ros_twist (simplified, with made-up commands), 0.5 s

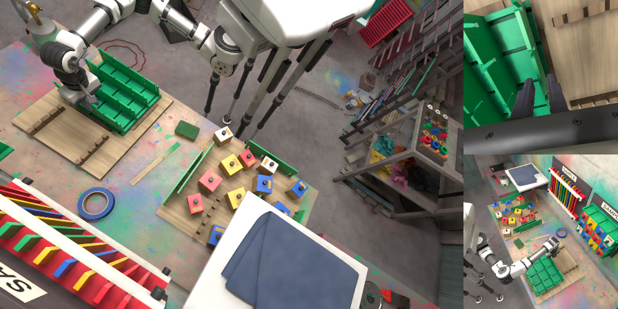R 761 -99 1007, 0 -1 -100, 94 33 0, 20. Base. Camera 748 466 1753, -38 -16 -91, -78 59 22

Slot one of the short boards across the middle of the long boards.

twist: {linear: {x: -0.061, y: 0.182, z: 0.002}, angular: {x: 0.00, y: -0.01, z: -0.70}}
gripper: {position: 0.012}
cmd_vel: {linear: {x: 0.000, y: 0.000}, angular: {z: 0.000}}
